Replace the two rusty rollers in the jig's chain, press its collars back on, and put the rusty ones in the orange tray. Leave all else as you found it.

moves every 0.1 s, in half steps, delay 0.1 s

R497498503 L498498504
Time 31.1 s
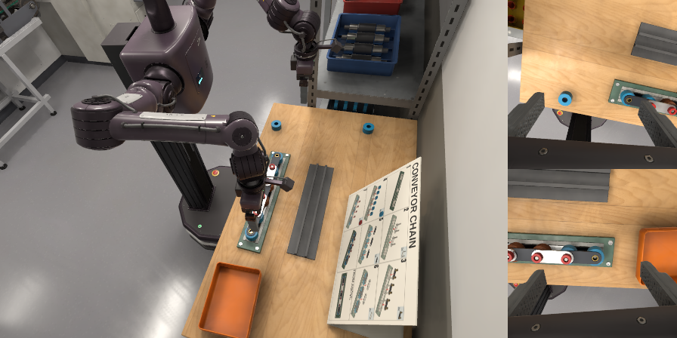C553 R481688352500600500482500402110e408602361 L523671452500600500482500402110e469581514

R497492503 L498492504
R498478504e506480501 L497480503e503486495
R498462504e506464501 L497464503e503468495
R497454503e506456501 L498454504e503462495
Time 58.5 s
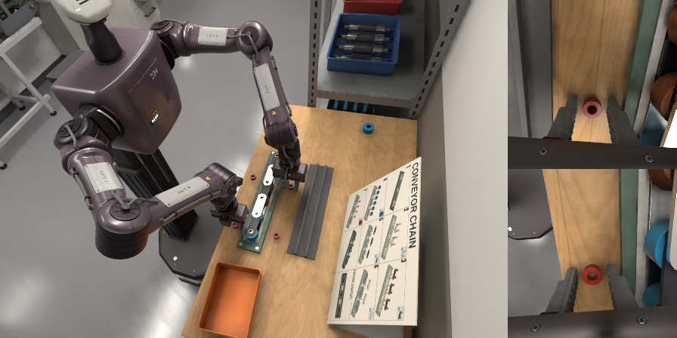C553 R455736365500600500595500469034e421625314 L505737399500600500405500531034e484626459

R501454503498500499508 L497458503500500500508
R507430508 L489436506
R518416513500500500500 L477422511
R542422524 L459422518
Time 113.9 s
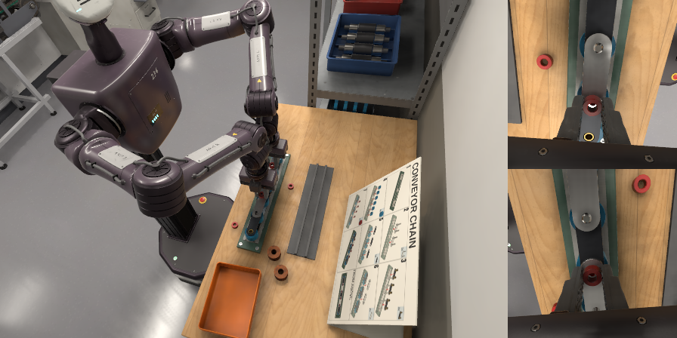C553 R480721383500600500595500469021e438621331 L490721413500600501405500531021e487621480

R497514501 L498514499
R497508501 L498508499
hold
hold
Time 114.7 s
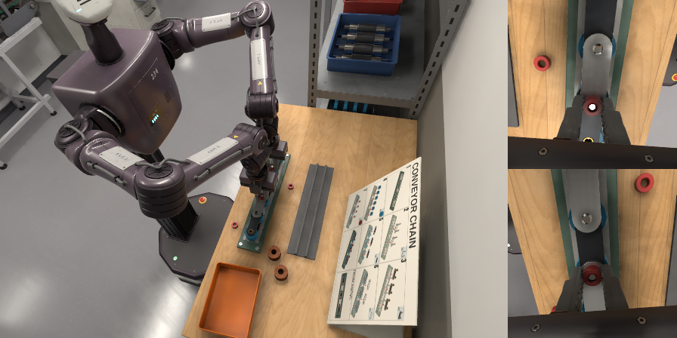C553 R480723383500600500595500469021e438622331 L490722413500600500405500531021e487622480

hold
R497496501 L497496501
R497498501500500500514 L497498501500500500514
R497498501500498500513 L498498499500500500513
hold
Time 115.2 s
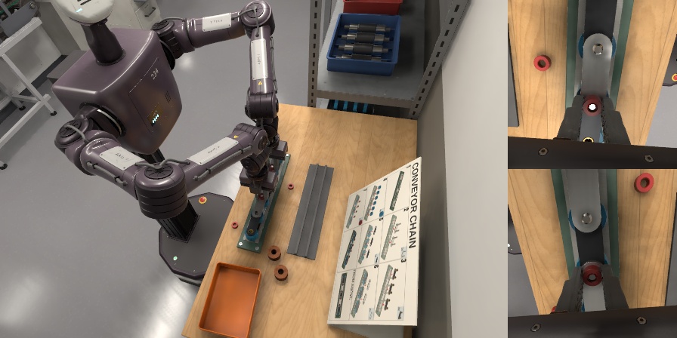C553 R480723383500600500595500469023e438622331 L490722413500600500405500531021e487622480

R497498501500500500500
R498500499
L499500502
R497496501 L499498502
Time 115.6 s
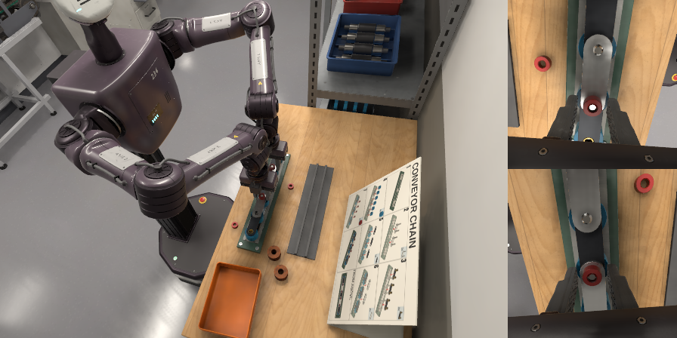C553 R480723383500600500595500469034e438622331 L490722413500600500405500531034e487622480

R497480501 L497484503
R493466497 L500470500e498480504
R471470482 L511470490e497480488
R448484465 L523480475
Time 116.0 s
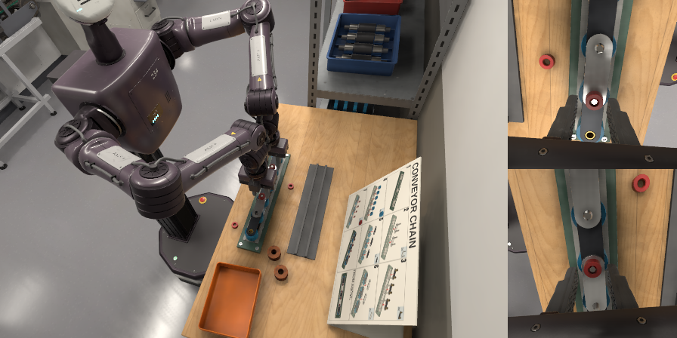C553 R478717382500600500595500469034e435619328 L491718412500600500405500531034e487618479

R431500448 L541498459
R420514439e439500441 L554516450
R421532442 L550536455
R431544453 L538550465
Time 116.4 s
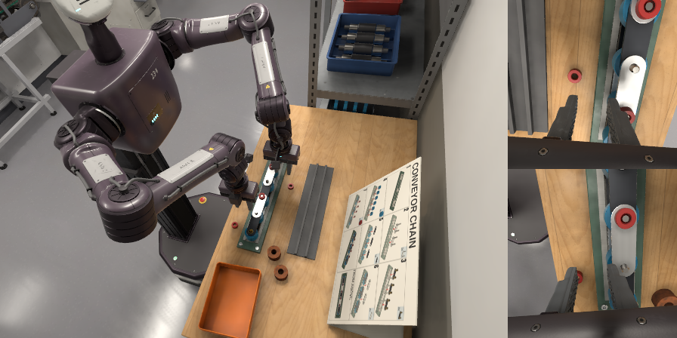C553 R462721369500600500595500469034e422619316 L502721402500600501405499531034e486621468

R454550470 L522550481
R477544487 L508538497
R490526498 L503520503
L498506504498500499500
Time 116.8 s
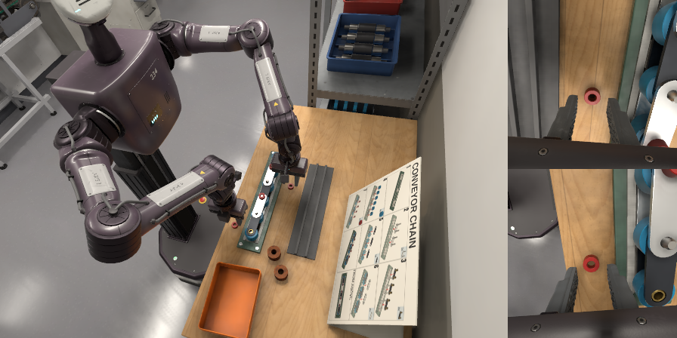C553 R455730364500600500595500469034e418624312 L505730399500600501405500531034e485627463

hold
hold
hold
hold
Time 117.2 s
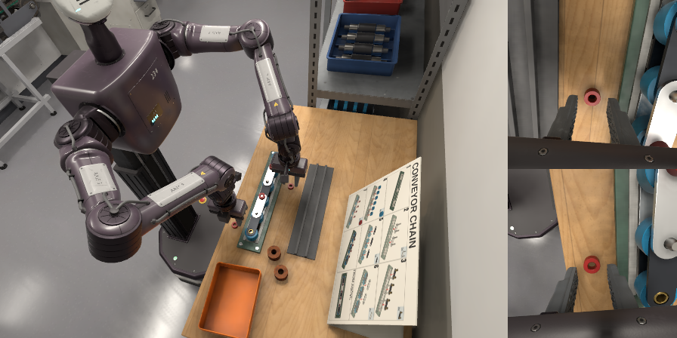C553 R455730364500600500595500469034e418625312 L505730399500600500405500531034e486627463

R498508504 L500508504
R498518504 L499516506
R498524504 L499524506
R499526502 L499526502
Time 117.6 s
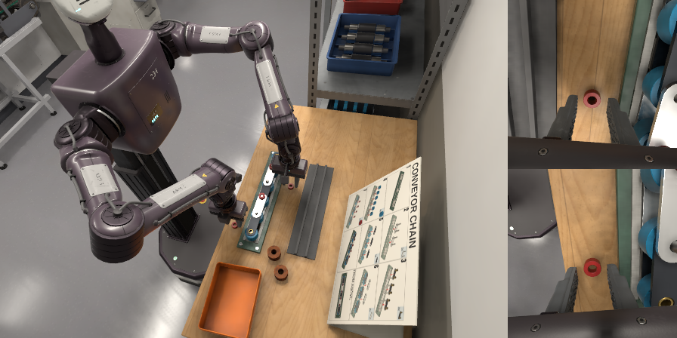C553 R455733365500600500595500469034e419627312 L505733400500600500405500531034e486629463

R499520502 L497520501
R499512502 L497512501
L498504504
hold
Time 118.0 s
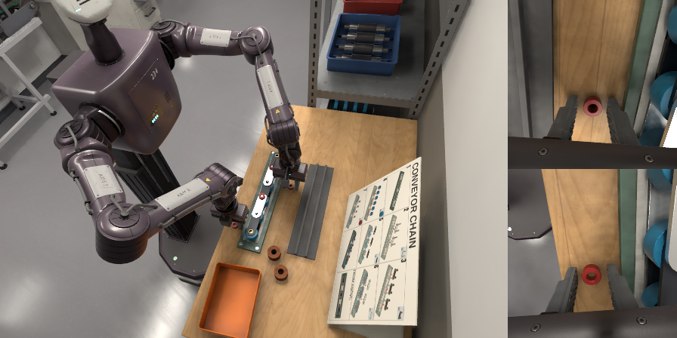C553 R455737365500600500595500469034e419629313 L505737400500600500405500531034e485631462

hold
R499498502500500500466 L499498502500500500466
hold
hold
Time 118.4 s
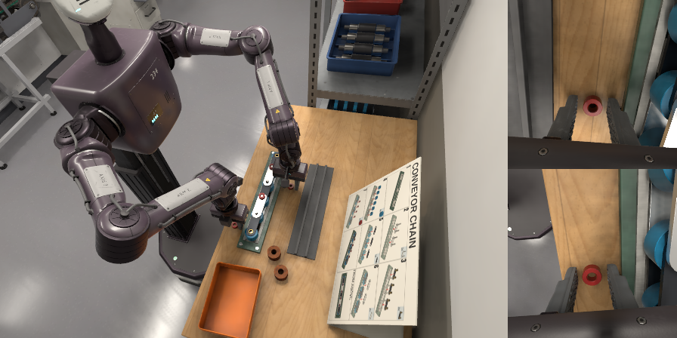C553 R455737365500600500595500469034e419628313 L505737400500600500405500531034e485631462

hold
hold
hold
hold
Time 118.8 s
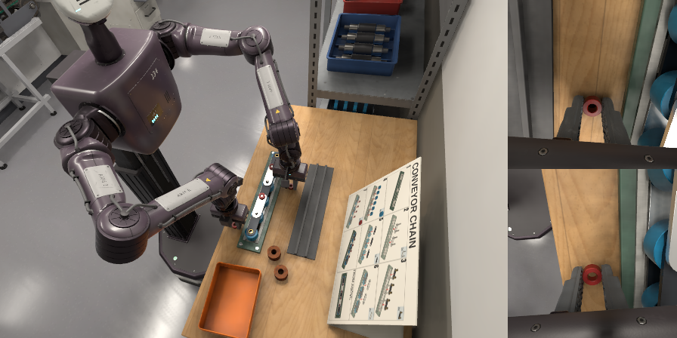C553 R455737365500600500595500469021e419628313 L505737400500600500405500531021e485631462

hold
R497496503 L498496504
R497476503e498486499 L498476504
R501452503e495470497 L495452502
R517430506e501462503 L480430500e501460512
R536420508e508462510 L459422499e500454513
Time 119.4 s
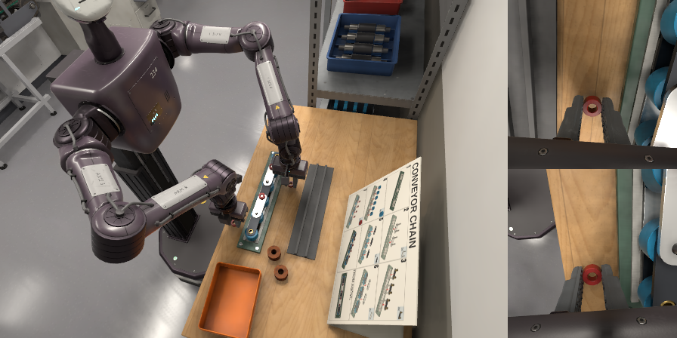C553 R456730365500600500595500469021e418623312 L504730400500600500405500531021e486626465

R565430512e530466525 L435432497e499462513
R580456517e547478537 L418456497e497478505
R572482516 L429482496
R550502510 L450502499
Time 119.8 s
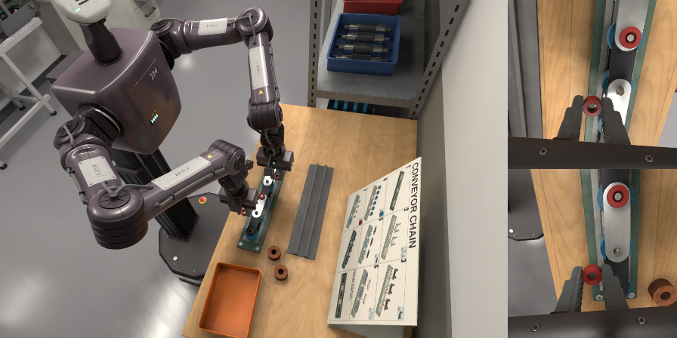C553 R472717368499600500595501469021e426618319 L488717398501600500405500531021e486619467

R524506505 L471506500
R505500503
L496498500
hold
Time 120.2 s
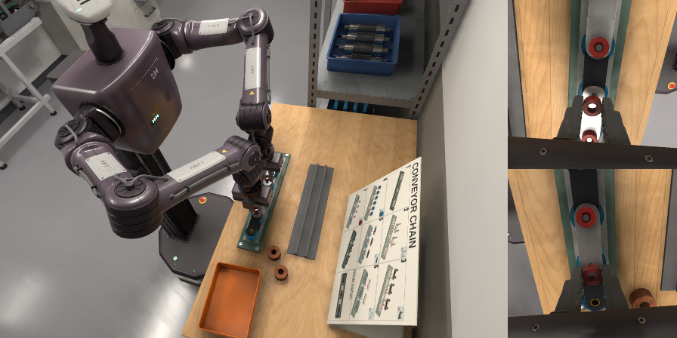C553 R475718368500600500595500469021e428618320 L485718398500600500405500531021e486620466

R499500502 L499500502
R499506502 L499506502
R497512501 L497512503
R497514501 L497516503
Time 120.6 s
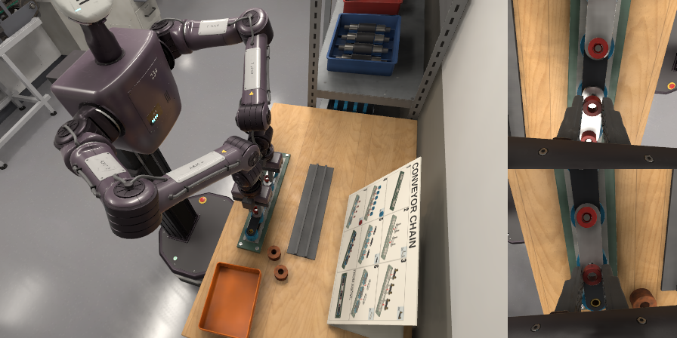C553 R475719368500600500595500469021e428619320 L485719398500600500405500531021e486621466

R497516501 L497516501
R497516501 L499516502
R499514502 L498514504
R499508502 L498508504
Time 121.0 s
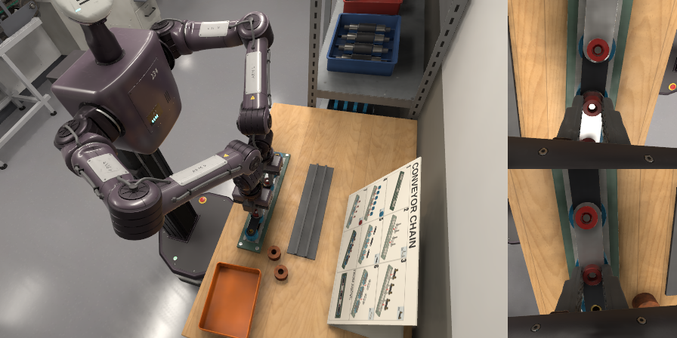C553 R475723368500600500595500469021e429621321 L485722398500600500405500531021e486623465

hold
hold
R499500502 L499502502
R499496502 L499496502
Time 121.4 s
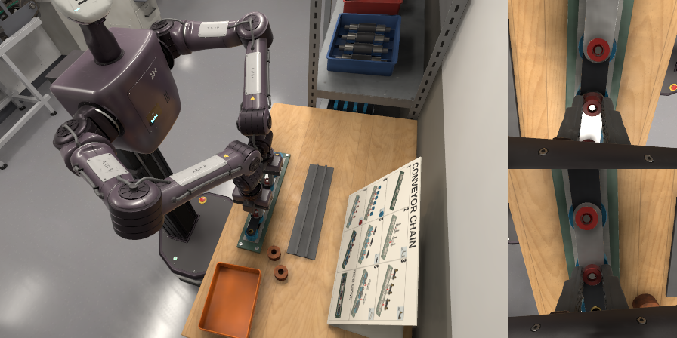C553 R475723368500600500595500469021e429621321 L485722398500600500405500531021e486623465

R499494502 L497494503
hold
hold
R497496501 L499496502
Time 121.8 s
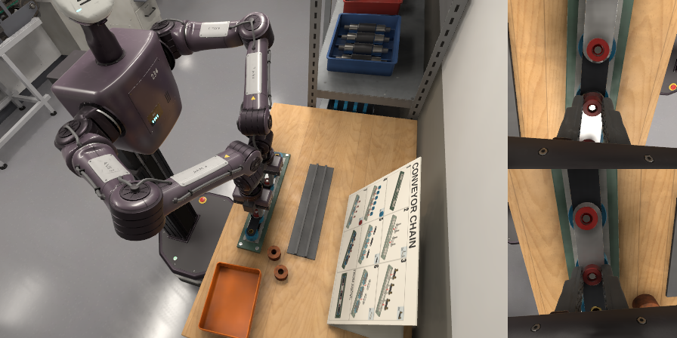C553 R475723368500600500595500469021e428621321 L485722398500600500405500531021e486623466

R497498501499500497515 L499498502500500500514
R497498501498500499513 L498498504500500500513
R499498502500500500500
hold
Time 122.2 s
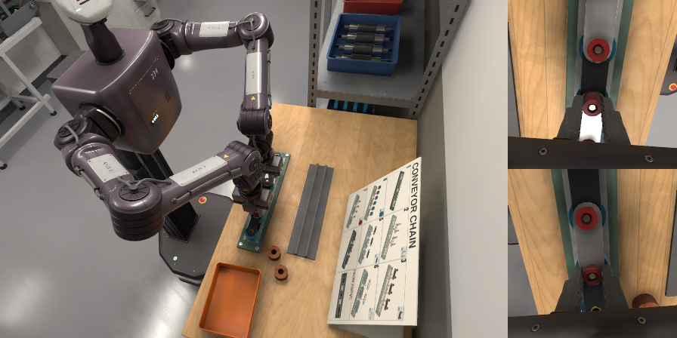C553 R475722368500600500595500469036e428621321 L485722398500600500405500531035e486623466

R497496501 L497498501
R497482501 L497486501
R499470497500500500520 L498470504
R507476481 L503458517
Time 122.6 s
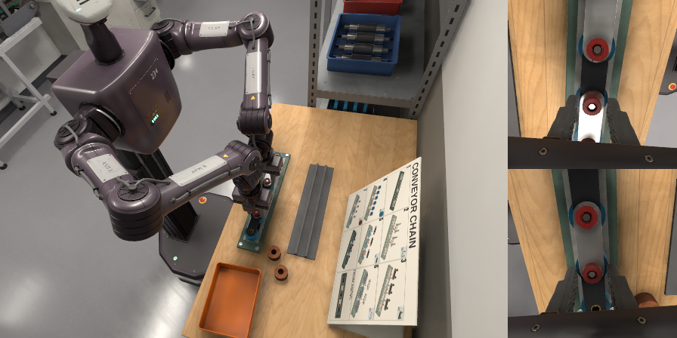C553 R475720368500600500595500469034e427619320 L485720398500600500405500531034e486621466

R517492459 L507456532e501468531
R527508433e490498493 L516460551e500454544
R533516418 L522466567e498456561
R536522413 L523472574e498470567
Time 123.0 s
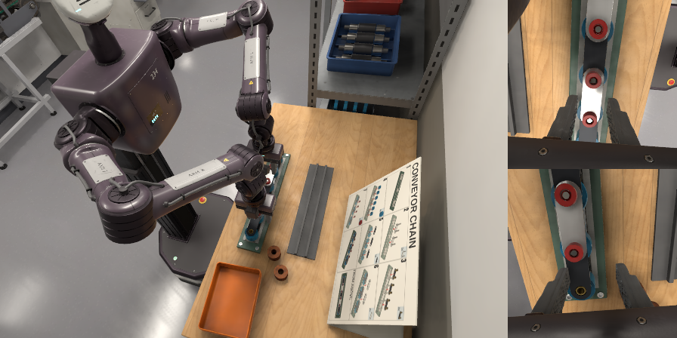C553 R480720356500600500595500469054e424619317 L488711406500600500405500531034e486612477

R531526418 L519480573
R526524435 L515486558
R516522457 L510490540
R507512481 L503494521
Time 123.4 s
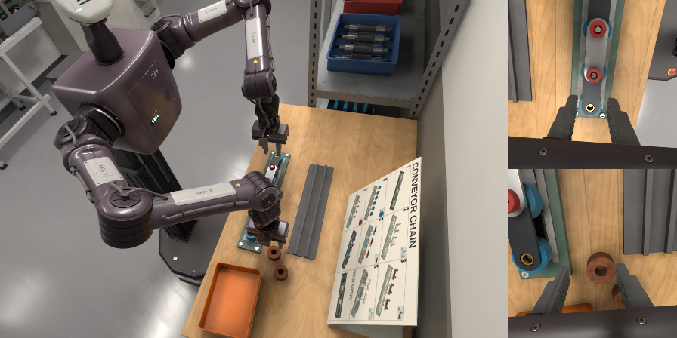C553 R487725340500600501595500469054e424622317 L492707420500600500405500531034e485610489

R500502496
hold
hold
hold
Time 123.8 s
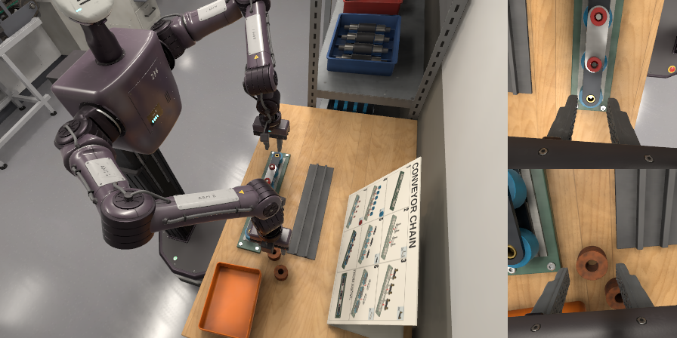C553 R488726338500600500595500469054e424622317 L492707421500600500405500531034e485610490

hold
hold
R498500504
hold
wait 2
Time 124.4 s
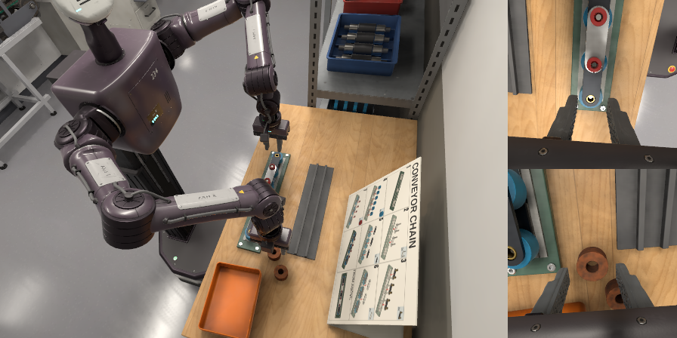C553 R488727338500600500595500469054e425622317 L492707421500600500405500531034e485610490

R497510501
R497522501
R497532501
R499534502
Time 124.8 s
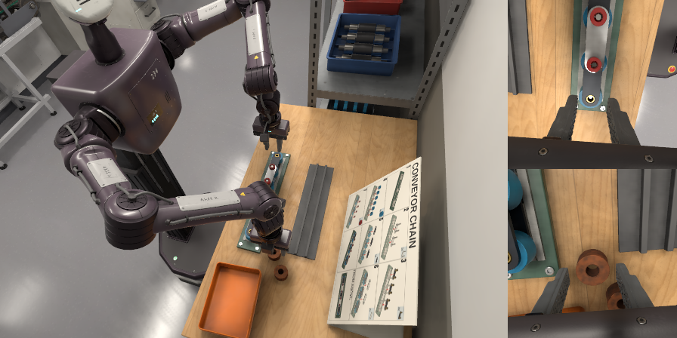C553 R488731338500600500595500469054e425625318 L492707421500600500405500531034e485610490

R497528501
R497516501
R497506501
hold
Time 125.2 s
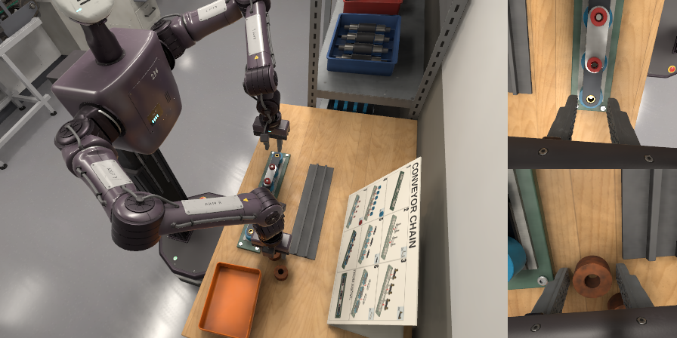C553 R488736338500600500595500469054e426627318 L492707421500600500405500531034e485610490

hold
R499498502500500500460
R499498502500500500460
R497498501498500499460
hold
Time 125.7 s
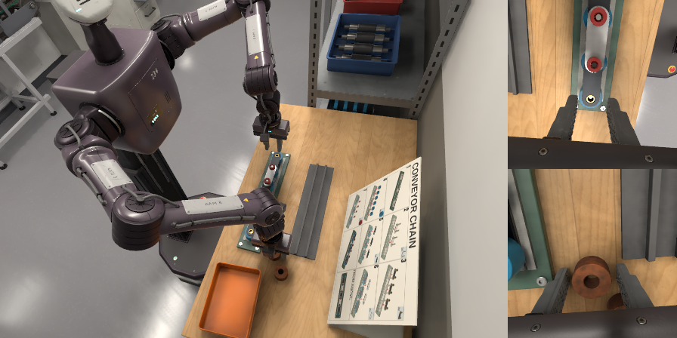C553 R488736338500600500595500469054e426627318 L492707421500600500405500531034e485610490

hold
R499498502500500500460
R499498502500500500490
R499498502500500500490
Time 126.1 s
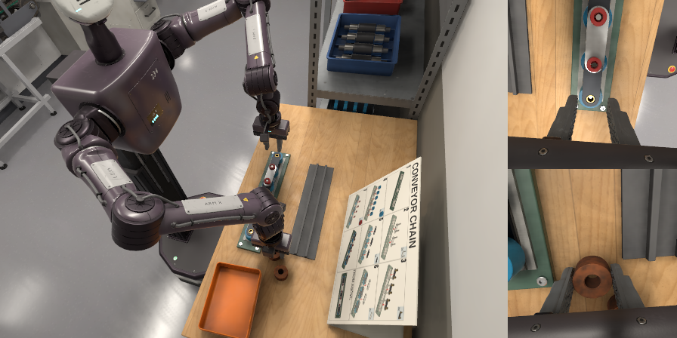C553 R488736338500600500595500469041e426627318 L492707421500600500405500531034e485610490

R497494501500500500490
R497476503
R496456500
R483446485e480468486
R465446466e466468478
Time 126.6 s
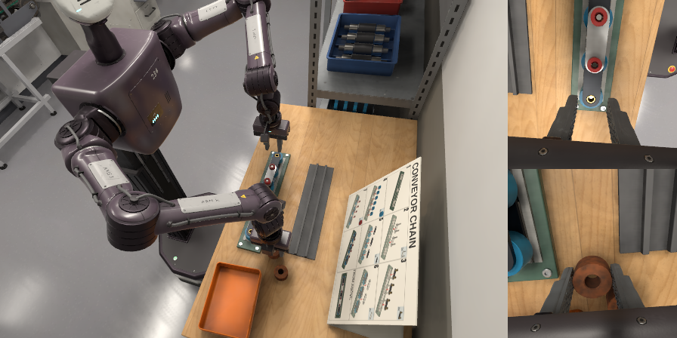C553 R486728337501600500595499469041e423623316 L493707421500600500405500531034e485610490

R447458447e449478468
R434474434e433490460
R426488426e427496462
R426494426e426508466
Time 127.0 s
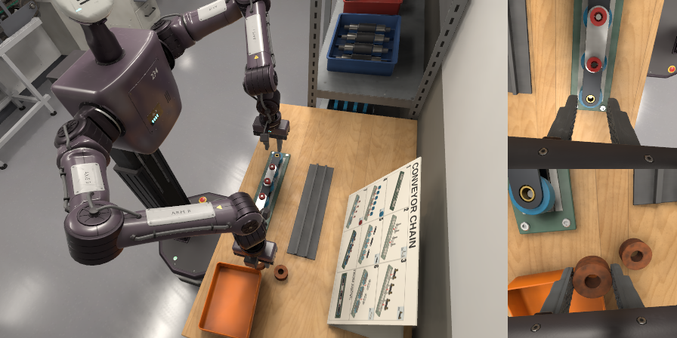C553 R473722322501600500595499469041e407619307 L492707421500600500405500531034e485610490

R430498428e426518470
R431500431
R442500445
R460498462
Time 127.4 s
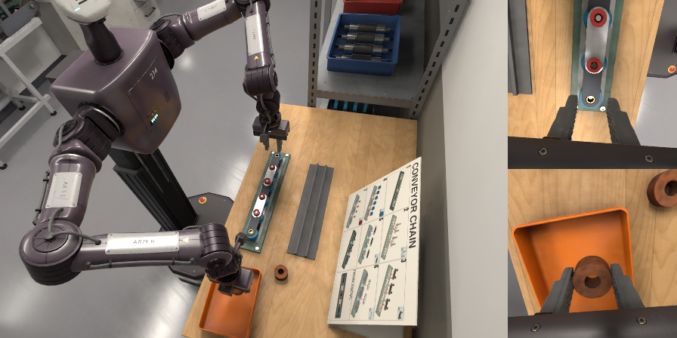C553 R457723306501600500595500470041e391622301 L492707421500600500405500531034e485609490

R480498482
hold
hold
hold
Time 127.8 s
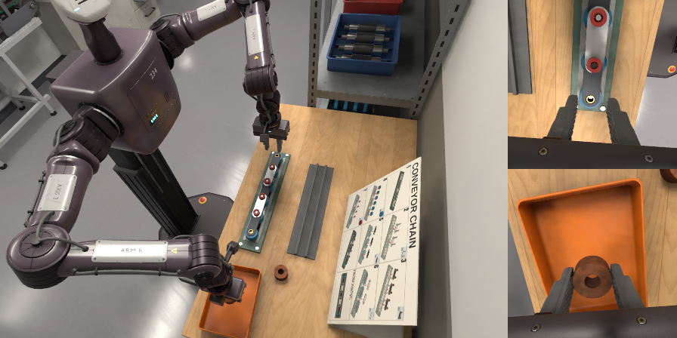C553 R456723305500600500595500470041e388623301 L493707421500600500405500531034e485610490

hold
hold
L497498503
hold
hold
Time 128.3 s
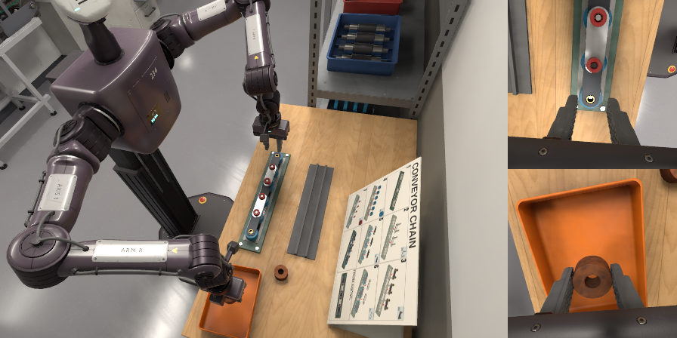C553 R456723304500600500595500469041e388623301 L492707421500600500405500531034e485609490

R499510502 L498498504
R499528502
R497542501e519522502
R497546501e515524500
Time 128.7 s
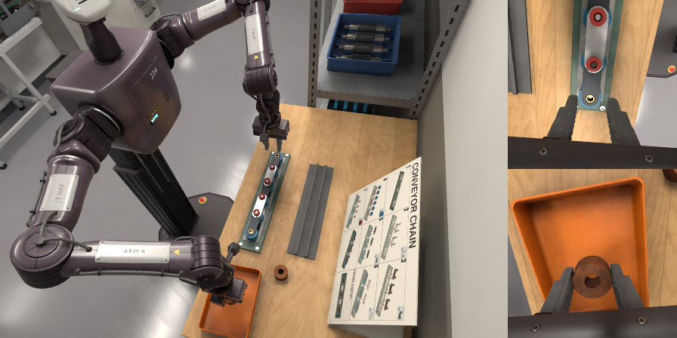C553 R456728304500600500595500470041e390625301 L492707421500600500405500531034e485610490

R497534503
R498520504500500500514
R498508504500500500513
hold
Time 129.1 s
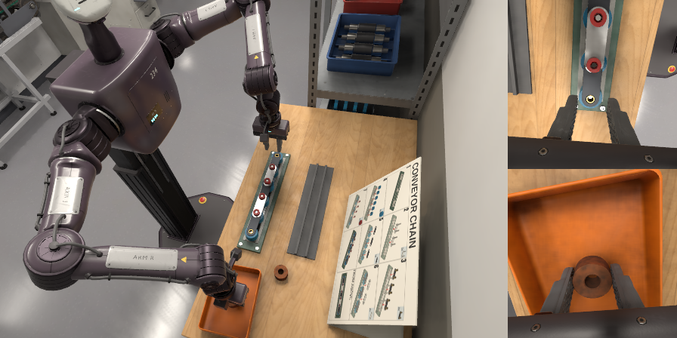C553 R456735304500600500595500469041e392628301 L492707421500600500405500531034e485609490

hold
R499494502
R499474502
R498452504
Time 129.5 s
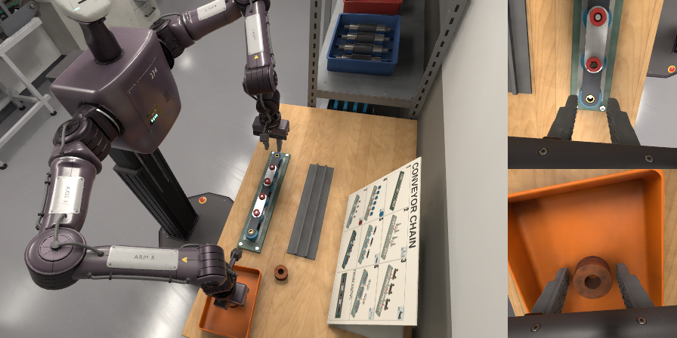C553 R456734304500600500595500469054e391627301 L492707421500600500405500531034e485609490

R502440505
R511438510
R538458522
R567484536
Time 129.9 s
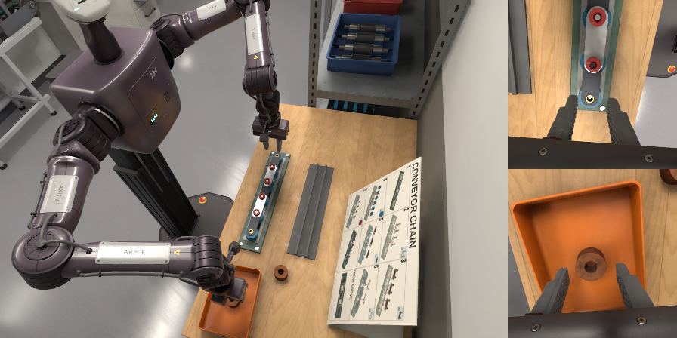C553 R458722306501600500595499469054e392624301 L492707421500600500405500531034e485609490

R585502544e596496527
R590512548e600500535
R591516551e599508543
R586518548e594512550
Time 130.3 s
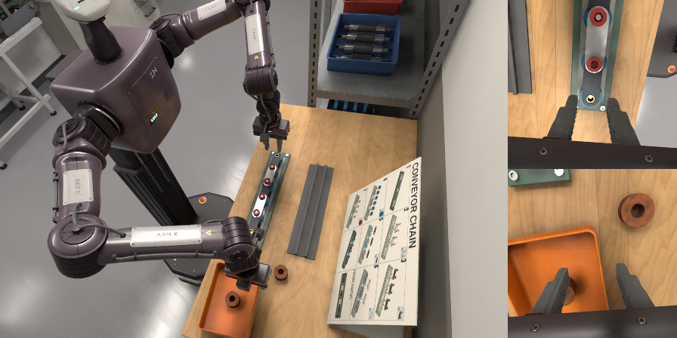C553 R478723315500600500595500469054e412624309 L493707421500600500405500531034e485609490

R570512539
R549508527 L497498503
R524506515
hold
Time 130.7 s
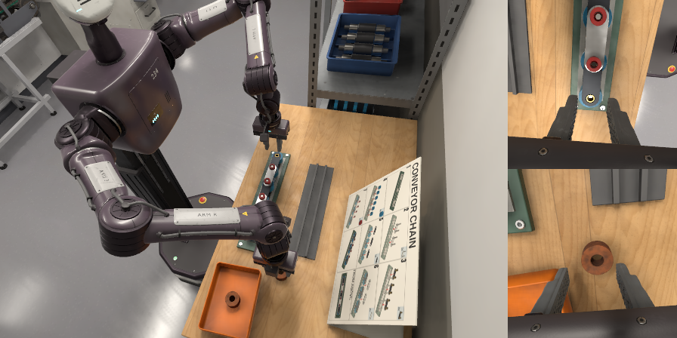C553 R492726322500600500595500469054e424626316 L492707422500600500405500531034e485610490

R497498501
hold
hold
hold
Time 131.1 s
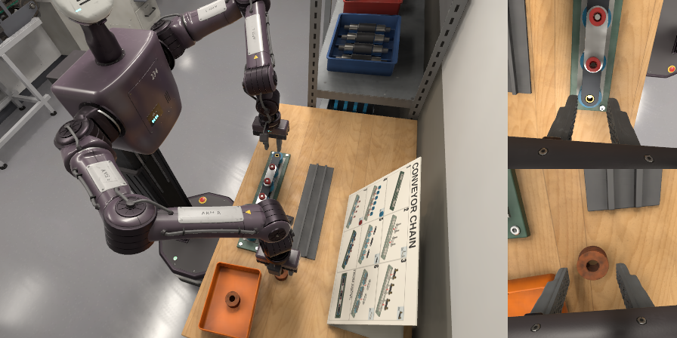C553 R492726322500600500595500469054e424626316 L492707422500600500405500531034e485610490

hold
L499500502
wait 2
R499510502
R499522502
R497532501
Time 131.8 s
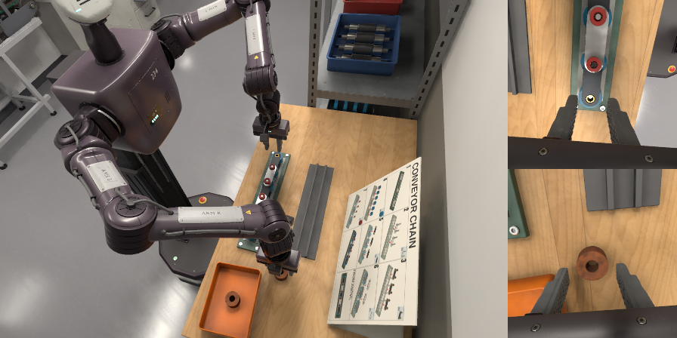C553 R492728322500600500595500469054e425628317 L492707422500600500405500531034e485610490

R497536501
R497528503
R499516502
hold
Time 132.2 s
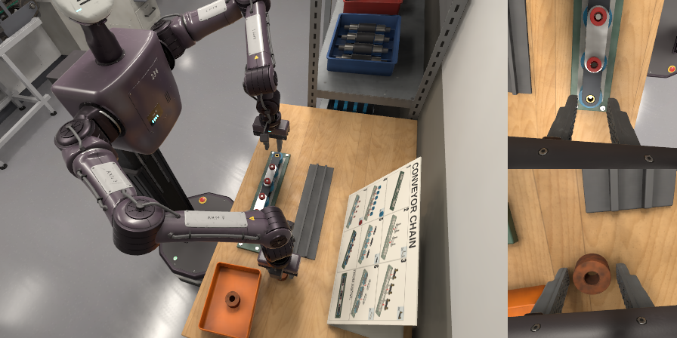C553 R492735322500600500595500469054e426631318 L492707422500600500405500531034e485610490

hold
R497498503500502500460
R497498503500502500460
R497498501500500500460
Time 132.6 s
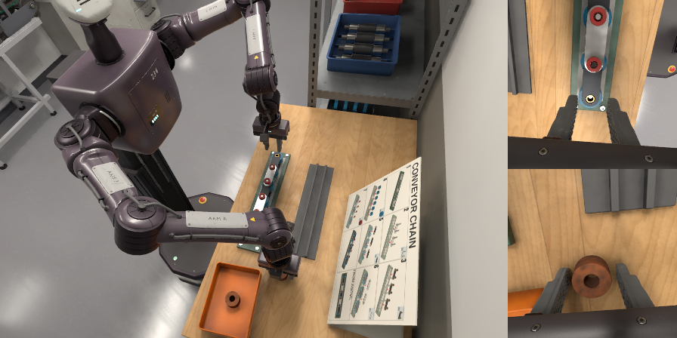C553 R492736322500600500595500469054e426631318 L492707422500600500405500531034e485610490

hold
R499498502500500500460
R499498502500500500490
R497494503500500500490
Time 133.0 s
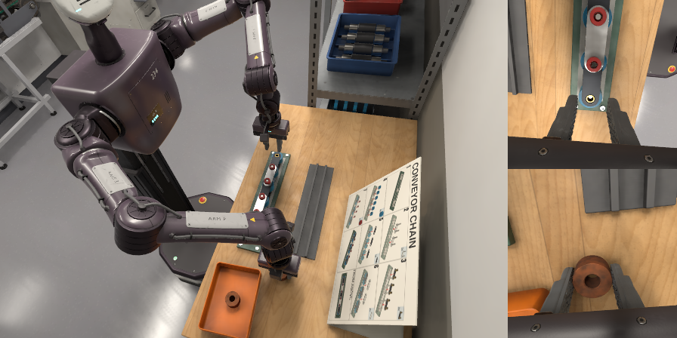C553 R492736322500600500595500469041e426631318 L492707422500600500405500531034e485610490

R497476503500500500490
R495456502
R480444500
R460444497
